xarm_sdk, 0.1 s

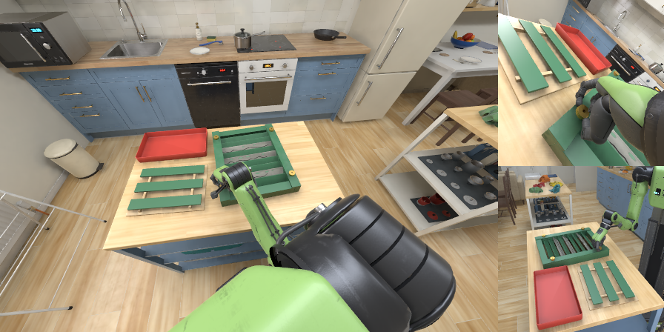R 465 -162 52, 0 0 -100, 100 -2 0, 6, tips 4 32 106, 30 61 108, 6 44 71, -10 41 64. Base. Head -35 52. Camera 112 -43 650, 51 -35 -79, -57 -82 0
arm.set_servo_cartesian([464.7, -161.9, 51.8, 180.0, 0.1, 88.6])
arm.set_gripper_position(51)
arm.move_thumb(4.2, 32.2, 106.4)
arm.move_index(29.8, 61.5, 108.2)
arm.move_middle(6.2, 44.4, 71.1)
arm.move_ring(-10.0, 41.1, 64.2)
base.move(0.0, 0.0, 0.0)
head.move(-34.9, 51.9)

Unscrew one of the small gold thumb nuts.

arm.set_servo_cartesian([465.0, -161.6, 51.7, 180.0, 0.1, 88.6])
arm.set_gripper_position(95)
arm.move_thumb(7.3, 28.6, 106.4)
arm.move_index(27.3, 66.1, 108.2)
arm.move_middle(6.2, 44.5, 70.5)
arm.move_ring(-10.0, 41.1, 64.3)
head.move(-34.8, 51.9)
